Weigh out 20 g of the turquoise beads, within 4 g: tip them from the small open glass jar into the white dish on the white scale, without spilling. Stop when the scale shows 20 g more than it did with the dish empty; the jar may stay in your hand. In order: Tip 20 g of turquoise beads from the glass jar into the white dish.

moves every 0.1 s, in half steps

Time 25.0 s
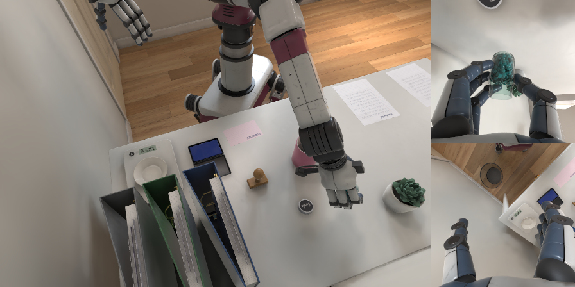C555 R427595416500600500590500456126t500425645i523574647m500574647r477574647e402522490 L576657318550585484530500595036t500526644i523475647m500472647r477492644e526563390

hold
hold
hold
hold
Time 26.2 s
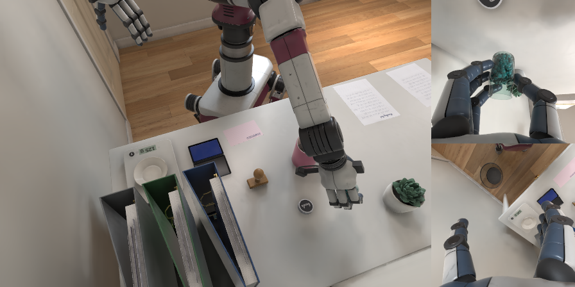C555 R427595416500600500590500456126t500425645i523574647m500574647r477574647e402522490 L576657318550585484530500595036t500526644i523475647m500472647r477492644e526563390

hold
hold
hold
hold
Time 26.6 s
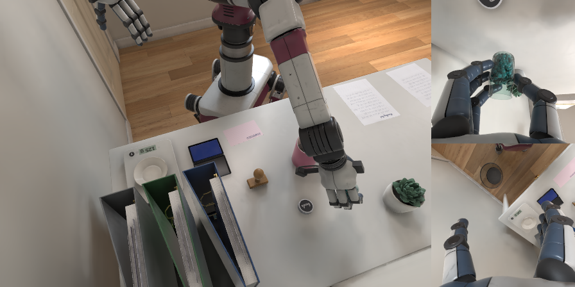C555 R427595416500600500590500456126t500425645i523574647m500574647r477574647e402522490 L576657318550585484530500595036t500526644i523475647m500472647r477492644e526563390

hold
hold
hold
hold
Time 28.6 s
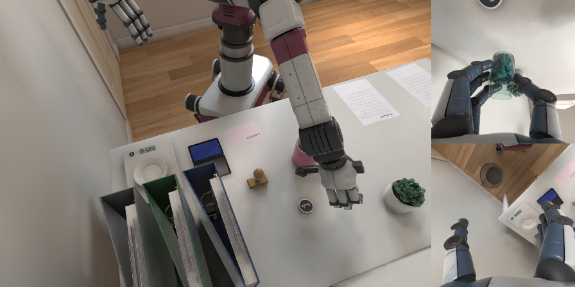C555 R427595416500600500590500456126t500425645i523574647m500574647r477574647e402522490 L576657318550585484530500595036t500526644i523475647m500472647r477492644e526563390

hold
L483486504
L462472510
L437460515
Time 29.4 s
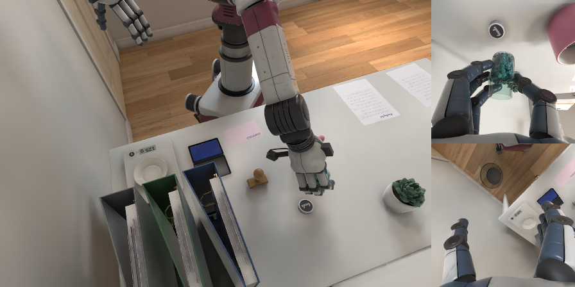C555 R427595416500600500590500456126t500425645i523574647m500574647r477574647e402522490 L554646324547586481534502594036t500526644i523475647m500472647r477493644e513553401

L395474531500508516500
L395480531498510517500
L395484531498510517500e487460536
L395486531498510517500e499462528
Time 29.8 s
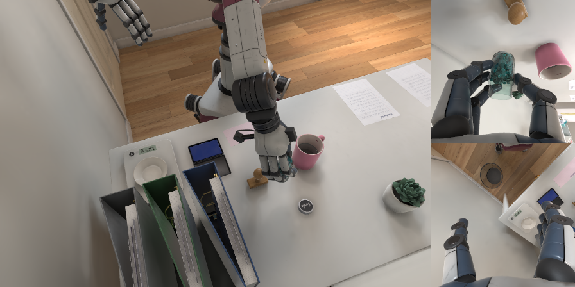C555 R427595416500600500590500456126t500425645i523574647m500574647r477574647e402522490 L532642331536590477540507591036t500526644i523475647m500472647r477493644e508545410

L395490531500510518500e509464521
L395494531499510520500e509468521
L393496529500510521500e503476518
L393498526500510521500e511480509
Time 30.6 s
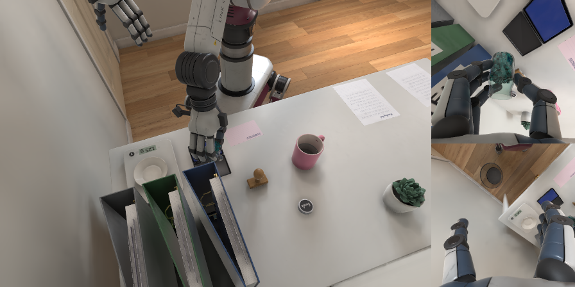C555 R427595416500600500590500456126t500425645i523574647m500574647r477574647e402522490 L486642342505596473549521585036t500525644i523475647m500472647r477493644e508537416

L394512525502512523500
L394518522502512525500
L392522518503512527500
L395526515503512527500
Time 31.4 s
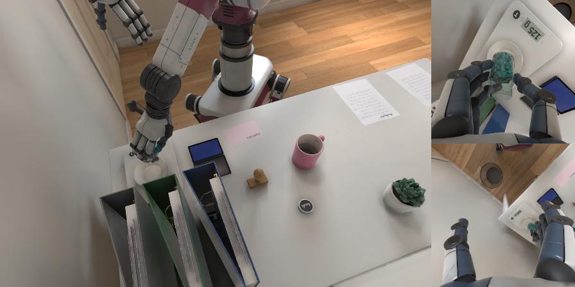C555 R427595416500600500590500456126t500425645i523574647m500574647r477574647e402522490 L441652350466592481554536576036t500525644i523475647m500472647r477493644e506552407

L430538495506512526500
L451532492506510521500
L470524492504506514500
L487512494501504508500
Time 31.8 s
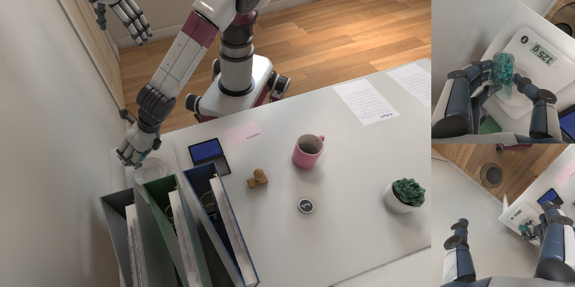C555 R427595416500600500590500456126t500425645i523574647m500574647r477574647e402522490 L429659349453587488554540574036t500525644i523475647m500472647r477493644e508564400

L497504497
hold
hold
hold
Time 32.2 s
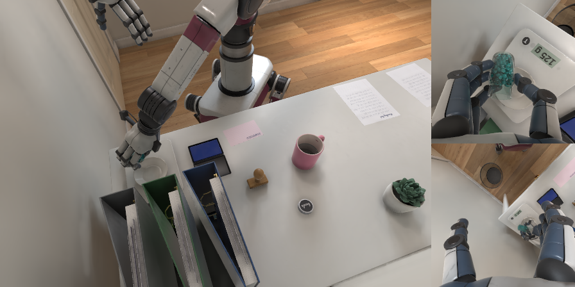C555 R427595416500600500590500456126t500425645i523574647m500574647r477574647e402522490 L429659349451586488554541574036t500525644i523475647m500472647r477493644e508565399

hold
hold
hold
hold
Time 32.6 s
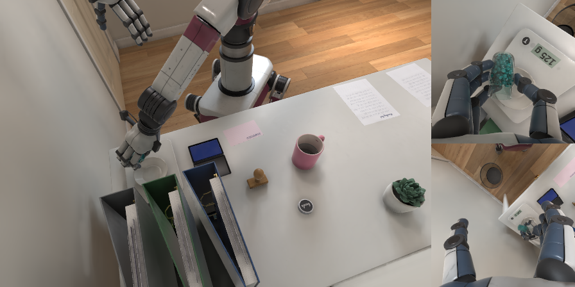C555 R427595416500600500590500456126t500425645i523574647m500574647r477574647e402522490 L429659349451586488554541574036t500525644i523475647m500472647r477493644e508565399

hold
hold
hold
hold
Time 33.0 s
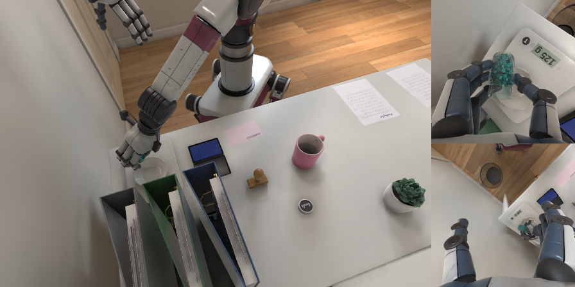C555 R427595416500600500590500456126t500425645i523574647m500574647r477574647e402522490 L429659349451586488554541574036t500525644i523475647m500472647r477493644e508565399

hold
hold
hold
hold
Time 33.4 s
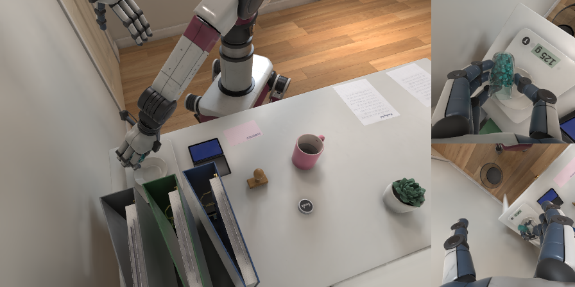C555 R427595416500600500590500456126t500425645i523574647m500574647r477574647e402522490 L429659349451586488554541574036t500525644i523475647m500472647r477493644e508565399

hold
hold
hold
hold
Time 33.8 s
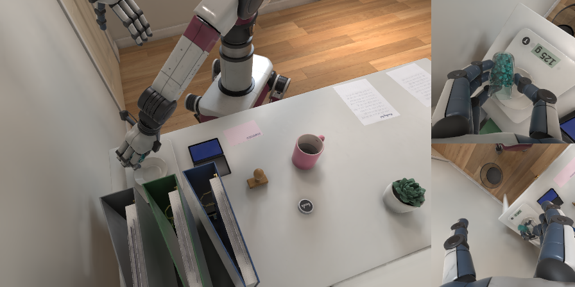C555 R427595416500600500590500456126t500425645i523574647m500574647r477574647e402522490 L429659349451586488554541574036t500525644i523475647m500472647r477493644e508565399

hold
hold
hold
hold
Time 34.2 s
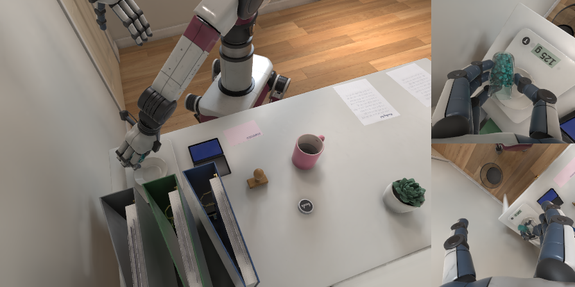C555 R427595416500600500590500456126t500425645i523574647m500574647r477574647e402522490 L429659349451586488554541574036t500525644i523475647m500472647r477493644e508565399

hold
hold
hold
hold
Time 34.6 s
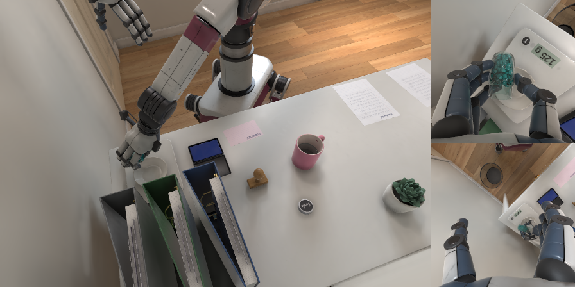C555 R427595416500600500590500456126t500425645i523574647m500574647r477574647e402522490 L429659349451586488554541574036t500525644i523475647m500472647r477493644e508565399

hold
hold
hold
hold
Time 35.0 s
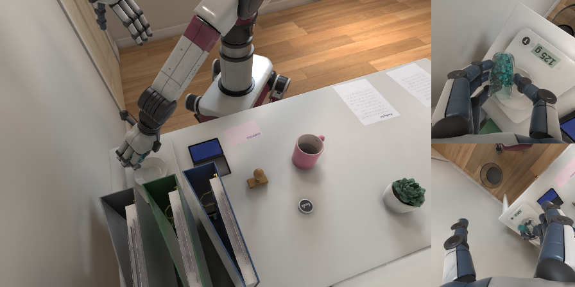C555 R427595416500600500590500456126t500425645i523574647m500574647r477574647e402522490 L429659349451586488554541574036t500525644i523475647m500472647r477493644e508565399

hold
hold
hold
hold
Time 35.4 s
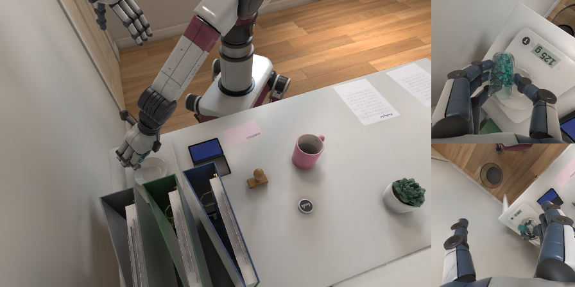C555 R427595416500600500590500456126t500425645i523574647m500574647r477574647e402522490 L429659349451586488554541574036t500525644i523475647m500472647r477493644e508565399

hold
hold
hold
hold
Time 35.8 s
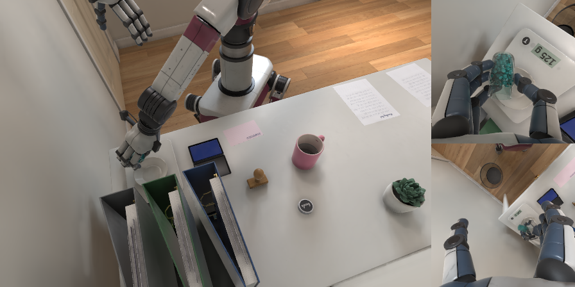C555 R427595416500600500590500456126t500425645i523574647m500574647r477574647e402522490 L429659349451586488554541574036t500525644i523475647m500472647r477493644e508565399

hold
hold
hold
hold
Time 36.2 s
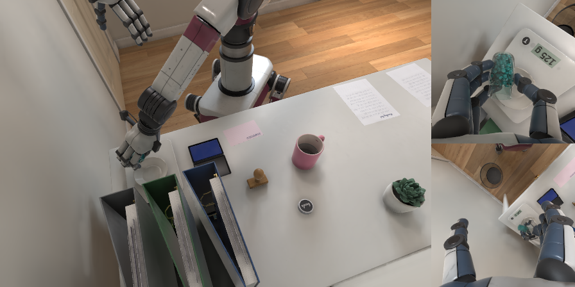C555 R427595416500600500590500456126t500425645i523574647m500574647r477574647e402522490 L429659349451586488554541574036t500525644i523475647m500472647r477493644e508565399

hold
hold
hold
hold
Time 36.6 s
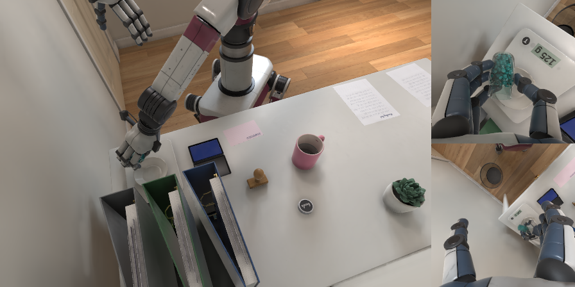C555 R427595416500600500590500456126t500425645i523574647m500574647r477574647e402522490 L429659349451586488554541574036t500525644i523475647m500472647r477493644e508565399

hold
hold
hold
hold
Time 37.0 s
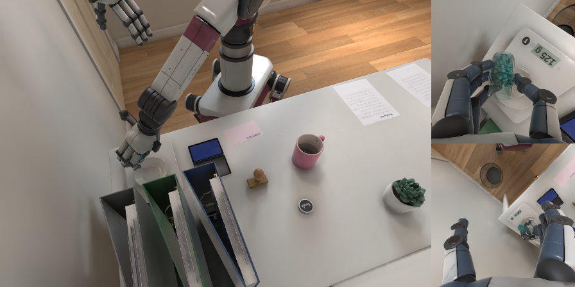C555 R427595416500600500590500456126t500425645i523574647m500574647r477574647e402522490 L429659349451586488554541574036t500525644i523475647m500472647r477493644e508565399

hold
hold
hold
hold
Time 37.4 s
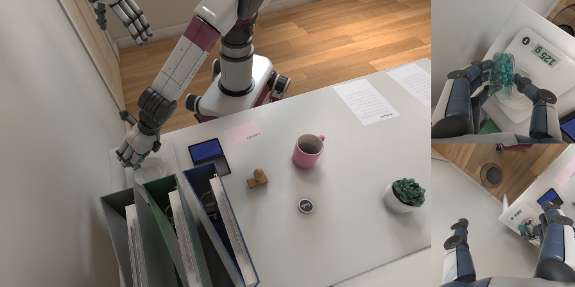C555 R427595416500600500590500456126t500425645i523574647m500574647r477574647e402522490 L429659349451586488554541574036t500525644i523475647m500472647r477493644e508565399

hold
hold
hold
hold
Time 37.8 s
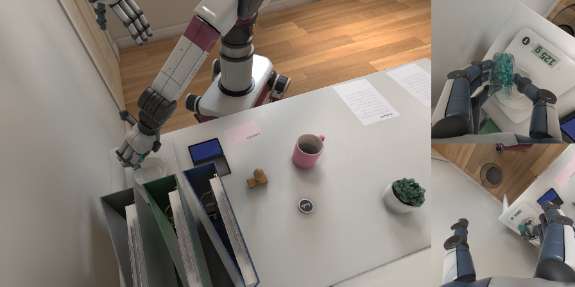C555 R427595416500600500590500456126t500425645i523574647m500574647r477574647e402522490 L429659349451586488554541574036t500525644i523475647m500472647r477493644e508565399

hold
hold
hold
hold
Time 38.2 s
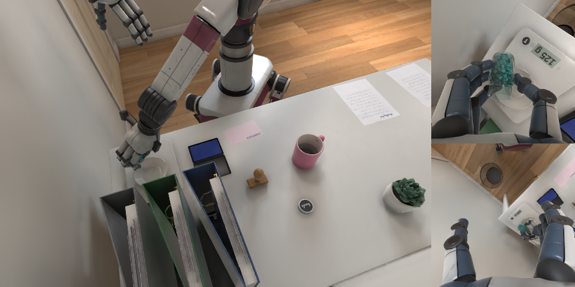C555 R427595416500600500590500456126t500425645i523574647m500574647r477574647e402522490 L429659349451586488554541574036t500525644i523475647m500472647r477493644e508565399

hold
hold
hold
hold
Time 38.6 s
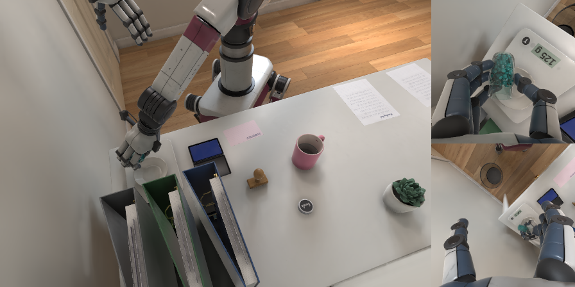C555 R427595416500600500590500456126t500425645i523574647m500574647r477574647e402522490 L429659349451586488554541574036t500525644i523475647m500472647r477493644e508565399

hold
hold
hold
hold
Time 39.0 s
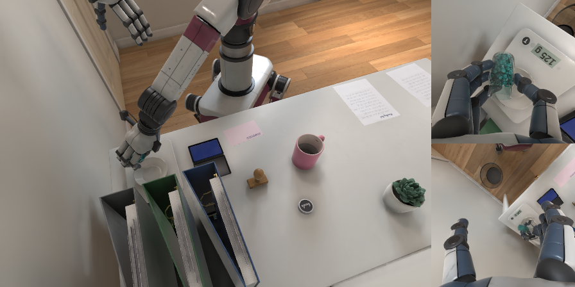C555 R427595416500600500590500456126t500425645i523574647m500574647r477574647e402522490 L429659349451586488554541574036t500525644i523475647m500472647r477493644e508565399

hold
hold
hold
hold
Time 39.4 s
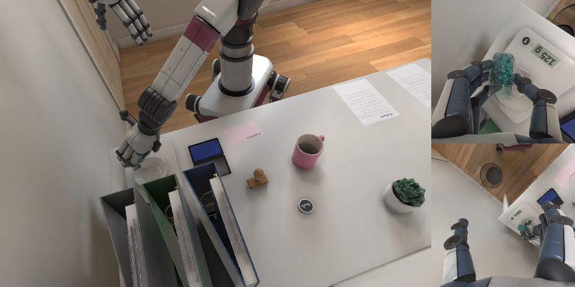C555 R427595416500600500590500456126t500425645i523574647m500574647r477574647e402522490 L429659349451586488554541574036t500525644i523475647m500472647r477493644e508565399

hold
hold
hold
hold
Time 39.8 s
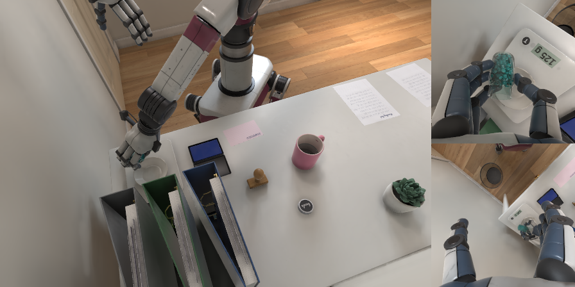C555 R427595416500600500590500456126t500425645i523574647m500574647r477574647e402522490 L429659349451586488554541574036t500525644i523475647m500472647r477493644e508565399

hold
hold
hold
hold
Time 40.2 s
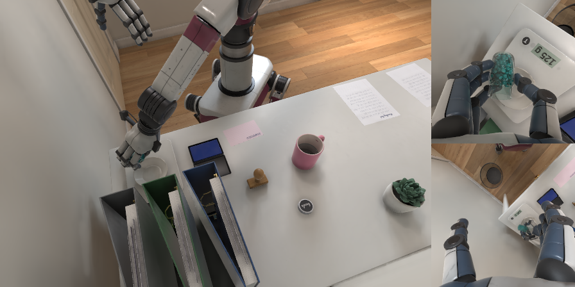C555 R427595416500600500590500456126t500425645i523574647m500574647r477574647e402522490 L429659349451586488554541574036t500525644i523475647m500472647r477493644e508565399

hold
hold
hold
hold
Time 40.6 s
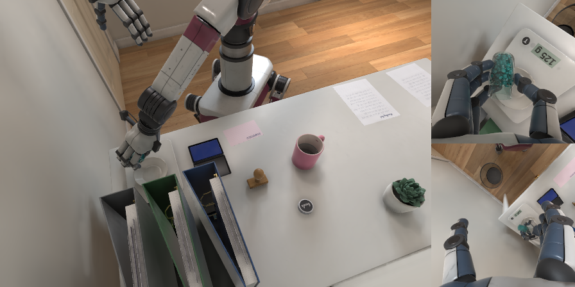C555 R427595416500600500590500456126t500425645i523574647m500574647r477574647e402522490 L429659349451586488554541574036t500525644i523475647m500472647r477493644e508565399

hold
hold
hold
hold
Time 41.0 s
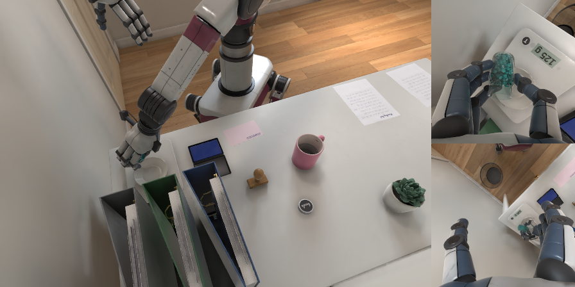C555 R427595416500600500590500456126t500425645i523574647m500574647r477574647e402522490 L429659349451586488554541574036t500525644i523475647m500472647r477493644e508565399

hold
hold
hold
hold
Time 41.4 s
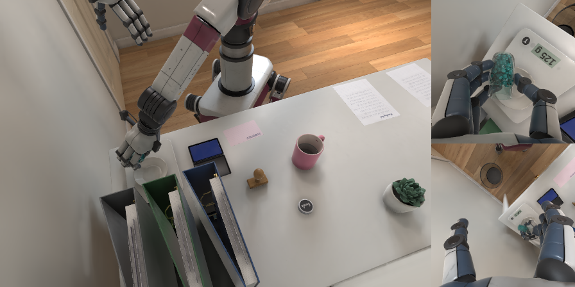C555 R427595416500600500590500456126t500425645i523574647m500574647r477574647e402522490 L429659349451586488554541574036t500525644i523475647m500472647r477493644e508565399

hold
hold
hold
hold
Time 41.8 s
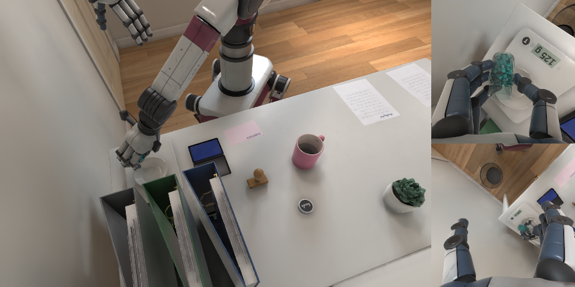C555 R427595416500600500590500456126t500425645i523574647m500574647r477574647e402522490 L429659349451586488554541574036t500525644i523475647m500472647r477493644e508565399

hold
hold
hold
hold
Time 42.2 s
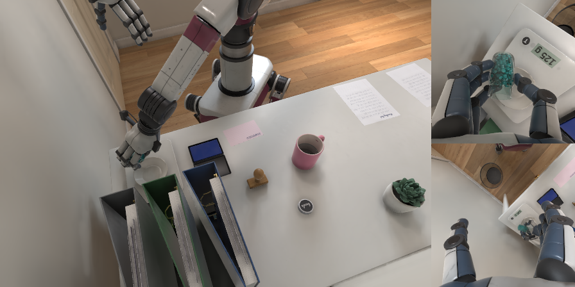C555 R427595416500600500590500456126t500425645i523574647m500574647r477574647e402522490 L429659349451586488554541574036t500525644i523475647m500472647r477493644e508565399

hold
hold
hold
hold
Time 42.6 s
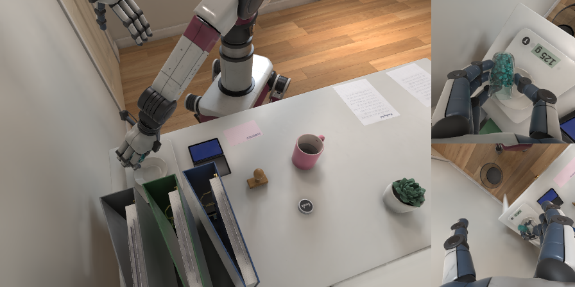C555 R427595416500600500590500456126t500425645i523574647m500574647r477574647e402522490 L429659349451586488554541574036t500525644i523475647m500472647r477493644e508565399

hold
hold
hold
hold
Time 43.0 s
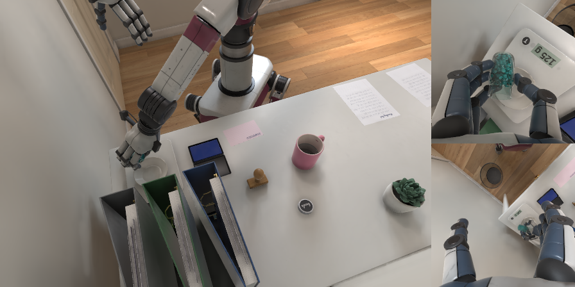C555 R427595416500600500590500456126t500425645i523574647m500574647r477574647e402522490 L429659349451586488554541574036t500525644i523475647m500472647r477493644e508565399

hold
hold
hold
hold
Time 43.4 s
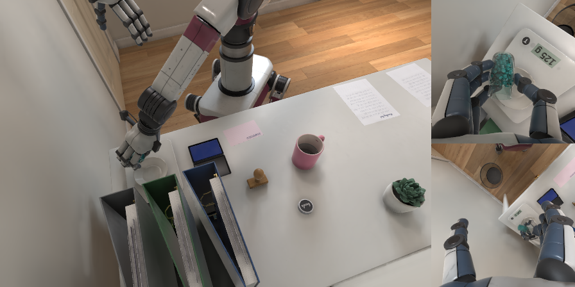C555 R427595416500600500590500456126t500425645i523574647m500574647r477574647e402522490 L429659349451586488554541574036t500525644i523475647m500472647r477493644e508565399

hold
hold
hold
hold
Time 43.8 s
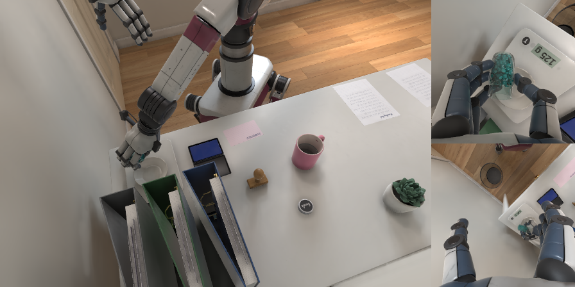C555 R427595416500600500590500456126t500425645i523574647m500574647r477574647e402522490 L429659349451586488554541574036t500525644i523475647m500472647r477493644e508565399

hold
hold
hold
hold
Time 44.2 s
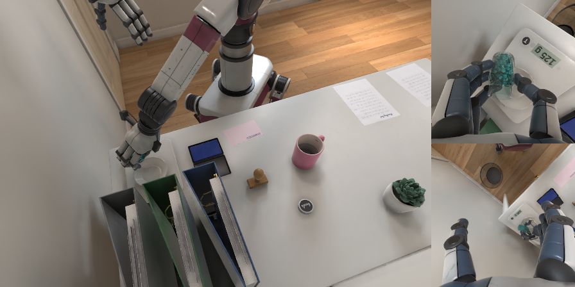C555 R427595416500600500590500456126t500425645i523574647m500574647r477574647e402522490 L429659349451586488554541574036t500525644i523475647m500472647r477493644e508565399

hold
hold
hold
hold
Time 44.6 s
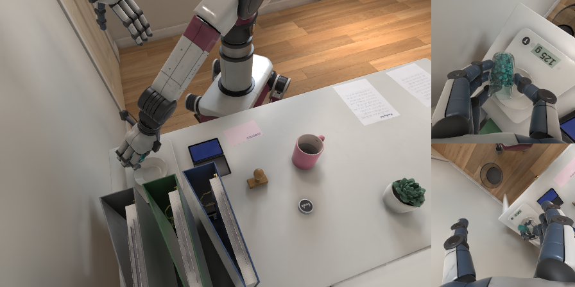C555 R427595416500600500590500456126t500425645i523574647m500574647r477574647e402522490 L429659349451586488554541574036t500525644i523475647m500472647r477493644e508565399

hold
hold
hold
hold
